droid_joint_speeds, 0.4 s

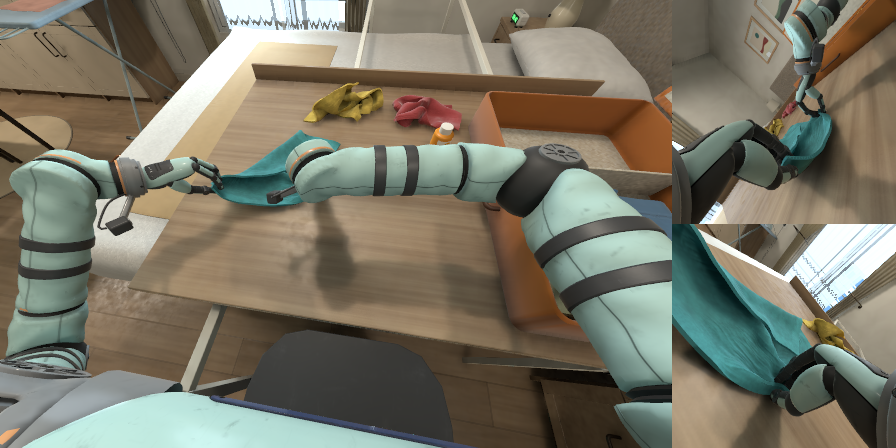R joints 92 18 -76 96 71 -100 116, 488 119 14, 6 1 -100, 97 24 6, 4, tips 12 33 103, 18 50 104, 3 48 104. L joints 6 46 28 125 113 -85 -2, 426 316 69, 30 -30 -91, -64 64 -42, 1, tips 12 -33 104, 17 -47 105, 4 -46 104. Torso joints 192. Base. Head 9 49. Camera 164 13 427, 50 10 -86, 15 -99 -3

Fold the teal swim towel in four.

[0.15, 0.16, 0.16, 0.15, 0.26, -0.15, 0.04, 1.00, 0.000, 0.000, 0.000, 0.000, 0.000, 0.000, 0.000, 0.000, 0.000, 0.26, 0.32, -0.16, -0.01, -0.16, 0.05, 0.53, 1.00, 0.000, 0.000, 0.000, 0.000, 0.000, 0.000, 0.000, 0.000, 0.000, 0.001, 0.000, 0.000, 0.000, 0.00, 0.00]
